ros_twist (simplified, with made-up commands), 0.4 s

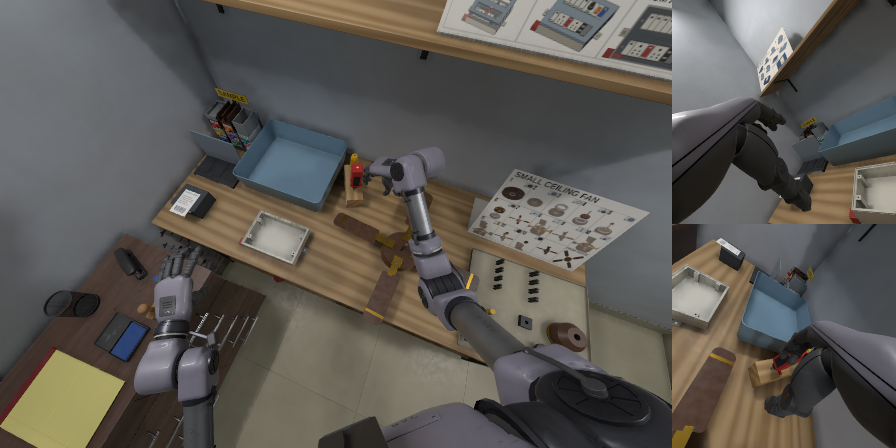R 580 -281 270, 1 -2 -100, 87 50 0, 59, tips 15 10 124, 24 84 126, 5 84 126, -14 85 122, -36 85 110. L 448 280 328, 70 -12 -71, -70 12 -71, 96, tips 15 12 123, 26 -105 124, 5 -106 125, -16 -106 122, -40 -102 103. Base. Head -18 66. Camera 217 -18 915, 39 -13 -91, -31 -95 0

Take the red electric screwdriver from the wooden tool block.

right_twist: {linear: {x: 0.109, y: 0.019, z: 0.000}, angular: {x: 0.03, y: 0.00, z: -0.69}}
right_gripper: {position: 0.060}
right_thumb: {thumb_x: 0.000, thumb_y: 0.000, thumb_z: 0.000}
right_index: {index_x: 0.000, index_y: 0.000, index_z: 0.000}
right_middle: {middle_x: 0.000, middle_y: 0.000, middle_z: 0.000}
right_ring: {ring_x: 0.000, ring_y: 0.000, ring_z: 0.000}
right_little: {little_x: 0.000, little_y: 0.000, little_z: 0.000}
left_twist: {linear: {x: 0.000, y: 0.000, z: 0.000}, angular: {x: 0.00, y: 0.00, z: 0.00}}
left_gripper: {position: 0.096}
left_thumb: {thumb_x: 0.000, thumb_y: 0.000, thumb_z: 0.000}
left_index: {index_x: 0.000, index_y: 0.000, index_z: 0.000}
left_middle: {middle_x: 0.000, middle_y: 0.000, middle_z: 0.000}
left_ring: {ring_x: 0.000, ring_y: 0.000, ring_z: 0.000}
left_little: {little_x: 0.000, little_y: 0.000, little_z: 0.000}
cmd_vel: {linear: {x: 0.000, y: 0.000}, angular: {z: 0.000}}
head: {pan: 0.00, tilt: 0.00}
